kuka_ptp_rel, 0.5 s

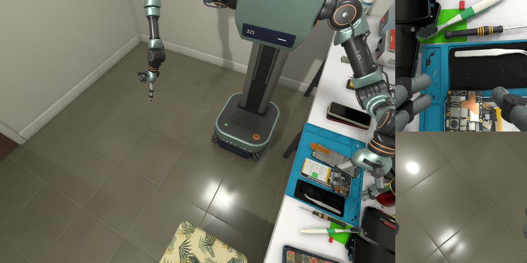R joints -53 101 107 -146 38 9, 390 -564 635, 31 -32 -89, -58 -81 9, 126, tips 0 -75 146, 12 74 147, -12 74 147. L joints 25 44 99 42 -94 90, 587 460 831, 47 5 -88, -7 -99 -9, 62, tips 0 41 145, 12 -39 146, -12 -39 146. Torso joints 537. Camera 982 143 1478, -47 -29 -84, -48 88 -4

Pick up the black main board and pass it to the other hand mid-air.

R: PTP_REL {A1 -0.02, A2 0.02, A3 0.00, A4 -0.03, A5 -0.01, A6 0.05}
L: PTP_REL {A1 -3.58, A2 -2.47, A3 -1.86, A4 -3.26, A5 4.52, A6 -1.51}
L: GRIP(62.7)
